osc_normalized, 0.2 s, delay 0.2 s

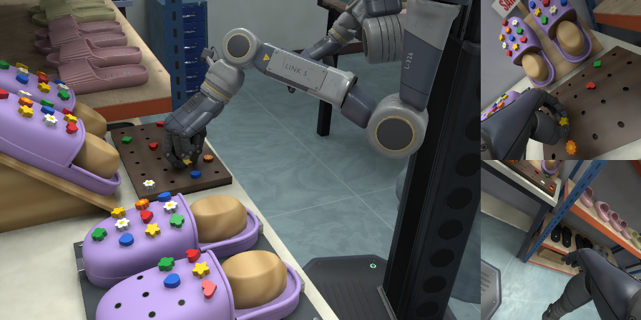R 139 -288 12, 0 0 -100, 100 0 0, 96, tips 15 -12 123, 21 106 124, 4 106 125, -13 107 122, -28 104 102. L 479 100 33, 0 0 -100, -93 -37 0, 12, tips 15 -33 124, 23 -59 125, 6 -60 125, -9 -40 62, -21 -39 56. Base. Camera 456 934 523, -8 -86 -51, -100 9 1

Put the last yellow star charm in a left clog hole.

[0.000, 0.000, 0.000, 0.000, 0.000, 0.000, -1.00, 0.000, 0.000, 0.000, 0.000, 0.000, 0.000, 0.000, 0.000, 0.000, 0.000, 0.000, 0.000, 0.000, 0.000, 0.000, 0.001, 0.007, 0.080, 0.000, 0.000, 0.000, 1.00, 0.000, 0.000, 0.000, 0.000, 0.000, 0.000, 0.000, 0.000, 0.000, 0.000, 0.000, 0.000, -0.001, 0.000, -0.008, 0.000, 0.000, 0.000]
